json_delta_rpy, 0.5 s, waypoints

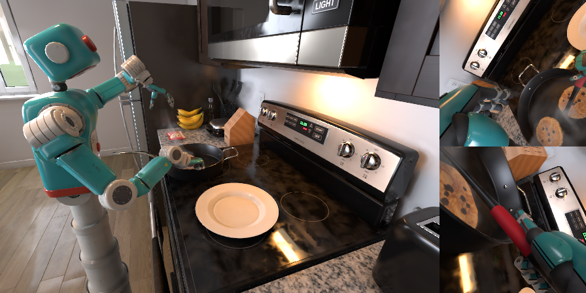R 413 -30 58, 31 -2 -95, 82 52 25, 0, tips 43 64 51, 14 27 44, 3 26 42, -6 25 39, -16 24 35. L 308 91 299, 0 0 -100, -100 0 0, 63, tips 10 8 81, 14 -69 82, 3 -70 83, -8 -70 80, -19 -69 68. Camera 251 -741 486, 30 87 -40, 94 -33 0

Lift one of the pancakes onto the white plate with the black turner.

{"right": {"position": {"x": 5.1, "y": -11.2, "z": 18.8}, "rotation": {"roll": 9.3, "pitch": 0.4, "yaw": 0.0}, "thumb": {"thumb_x": -1.0, "thumb_y": -0.7, "thumb_z": 1.6}, "index": {"index_x": 0.0, "index_y": 2.9, "index_z": -4.0}, "middle": {"middle_x": 0.0, "middle_y": 1.0, "middle_z": 0.0}, "ring": {"ring_x": -1.0, "ring_y": -1.0, "ring_z": -1.0}, "little": {"little_x": 1.0, "little_y": 1.0, "little_z": 1.9}}, "left": {"position": {"x": -0.1, "y": 0.3, "z": 0.0}, "rotation": {"roll": 0.0, "pitch": -0.1, "yaw": 0.0}}}
